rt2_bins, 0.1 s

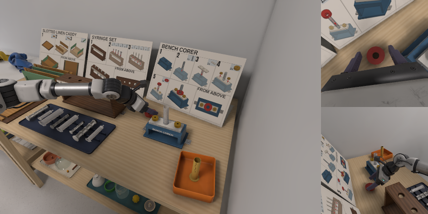R 850 -223 42, 57 -41 -71, -58 -81 -1, 78. Base. Camera 272 -501 529, 74 29 -60, 36 -93 -1

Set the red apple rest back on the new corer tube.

0 128 128 125 128 128 128 94 128 128 128
